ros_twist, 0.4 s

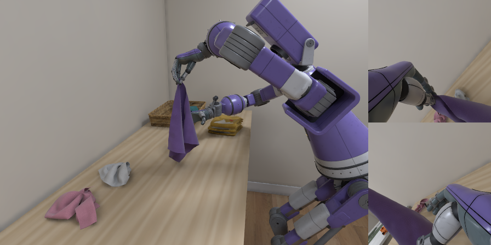R 524 -64 965, -17 97 -17, 99 17 0, 56, tips 15 11 125, 21 82 126, 4 82 126, -12 82 122. L 543 108 1193, 26 33 -91, -97 9 -24, 0, tips 15 -46 125, 22 -55 127, 3 -48 125, -13 -47 122. Base. Camera 264 1041 1333, 26 -92 -30, -96 -27 -3

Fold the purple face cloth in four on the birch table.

right_twist: {linear: {x: 0.000, y: 0.000, z: 0.000}, angular: {x: 0.00, y: 0.00, z: 0.00}}
right_gripper: {position: 0.055}
right_thumb: {thumb_x: 0.000, thumb_y: 0.000, thumb_z: 0.000}
right_index: {index_x: 0.000, index_y: 0.000, index_z: 0.000}
right_middle: {middle_x: 0.000, middle_y: 0.000, middle_z: 0.000}
right_ring: {ring_x: 0.000, ring_y: 0.000, ring_z: 0.000}
left_twist: {linear: {x: 0.000, y: 0.000, z: 0.000}, angular: {x: 0.00, y: 0.00, z: 0.00}}
left_gripper: {position: 0.000}
left_thumb: {thumb_x: 0.000, thumb_y: 0.000, thumb_z: 0.000}
left_index: {index_x: 0.000, index_y: 0.000, index_z: 0.000}
left_middle: {middle_x: 0.000, middle_y: 0.000, middle_z: 0.000}
left_ring: {ring_x: 0.000, ring_y: 0.000, ring_z: 0.000}
cmd_vel: {linear: {x: 0.000, y: 0.000}, angular: {z: 0.000}}
